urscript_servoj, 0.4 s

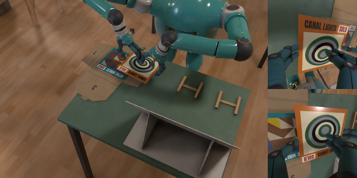R joints 110 103 -66 137 113 -66 -19, 392 -203 74, 8 36 -93, 19 91 37, 73, tips 0 -46 145, 12 44 147, -12 44 147. L joints 131 43 -78 105 -74 67 -12, 424 -96 73, -7 -35 -93, -19 -91 36, 73, tips 0 45 146, 12 -45 146, -12 -46 146. Torso joints 302. Base. Camera 1352 143 1075, -59 -21 -78, -33 95 0
servoj([1.9216, 1.8057, -1.1439, 2.3872, 1.9683, -1.1556, -0.3328]) # right
rq_move(107) # right
set_thumb([0.000, -0.046, 0.145]) # right
set_index([0.012, 0.044, 0.147]) # right
set_middle([-0.012, 0.044, 0.147]) # right
servoj([2.2784, 0.7565, -1.3698, 1.8385, -1.2854, 1.1762, -0.2099]) # left
rq_move(107) # left
set_thumb([0.000, 0.045, 0.146]) # left
set_index([0.012, -0.045, 0.146]) # left
set_middle([-0.012, -0.046, 0.146]) # left
set_torso([0.302])
set_base([0.000, 0.000, 0.0000])

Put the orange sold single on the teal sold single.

servoj([1.8275, 2.1034, -1.2148, 2.3348, 2.1157, -1.1091, -0.7271]) # right
rq_move(137) # right
set_thumb([0.000, -0.033, 0.145]) # right
set_index([0.012, 0.045, 0.147]) # right
set_middle([-0.012, 0.045, 0.147]) # right
servoj([2.3287, 0.4754, -1.3904, 1.5976, -1.2995, 1.1438, -0.1895]) # left
rq_move(137) # left
set_thumb([0.000, 0.045, 0.145]) # left
set_index([0.012, -0.036, 0.146]) # left
set_middle([-0.012, -0.033, 0.146]) # left
set_torso([0.305])
set_base([0.000, 0.000, 0.0001])
